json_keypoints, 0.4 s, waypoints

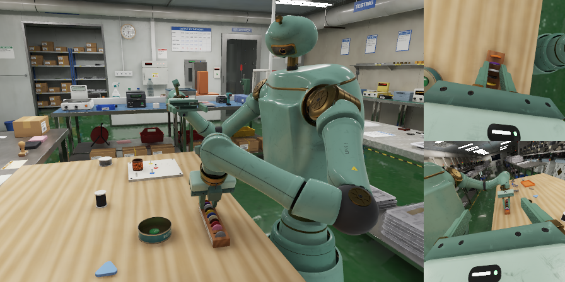R 436 -107 251, -20 98 -7, 98 20 1, 110. L 424 220 37, 2 -51 -86, -100 -4 0, 24. Camera 542 914 396, -18 -95 -25, -98 18 0
{"right": {"points": [459.5, -224.0, 259.6, 372.3, -119.4, 250.5, 499.8, -93.8, 252.1]}, "left": {"points": [422.1, 281.1, 140.5, 402.3, 219.3, 37.1, 446.5, 221.2, 37.0]}}

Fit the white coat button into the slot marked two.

{"right": {"points": [459.4, -224.4, 259.6, 372.2, -119.8, 250.5, 499.7, -94.2, 252.2]}, "left": {"points": [421.8, 280.7, 160.6, 404.3, 219.1, 57.1, 444.6, 221.2, 56.9]}}
